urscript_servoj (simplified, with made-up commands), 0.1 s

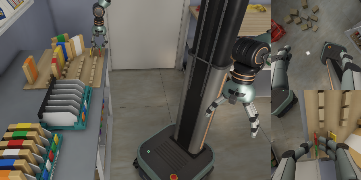R joints -39 54 67 74 -36 7, 151 -630 80, 7 -4 -100, 80 -59 9, 14, tips 0 -16 145, 12 15 147, -12 15 147. L joints -49 17 136 0 -79 116, 203 308 222, 16 16 -97, 21 -97 -12, 126, tips 0 75 145, 12 -74 147, -12 -74 147. Torso joints 935. Base. Camera 724 472 741, -47 -60 -65, -78 62 0
right: servoj([-0.6858, 0.9419, 1.1709, 1.2948, -0.6202, 0.1287])
right: rq_move(228)
right: set_thumb([0.000, -0.016, 0.145])
right: set_index([0.012, 0.015, 0.147])
right: set_middle([-0.012, 0.015, 0.147])
left: servoj([-0.8527, 0.3048, 2.3792, 0.0075, -1.3862, 2.0187])
left: rq_move(0)
left: set_thumb([0.000, 0.075, 0.145])
left: set_index([0.012, -0.074, 0.147])
left: set_middle([-0.012, -0.074, 0.147])
set_torso([0.935])
set_base([0.000, 0.000, 0.0000])

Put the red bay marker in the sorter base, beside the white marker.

right: servoj([-0.6722, 0.9323, 1.1580, 1.2912, -0.6250, 0.1172])
right: set_middle([-0.012, 0.014, 0.147])
set_base([0.000, 0.000, 0.0001])
